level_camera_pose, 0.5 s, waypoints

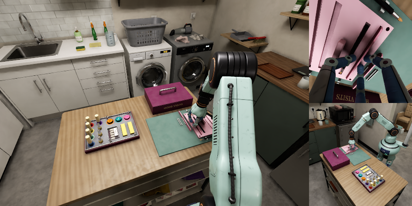R 248 689 600, -9 100 1, -95 -8 -30, 21, tips 0 -21 146, 15 9 146, -15 9 146. Base. Head -34 41. Camera 724, 0 66 75, 100 0 0
R562672400491600501405492470021t500500500i500500500m500500500 B500500500 E500500

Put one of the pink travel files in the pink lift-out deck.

R562670400491600501405492470018t500503501
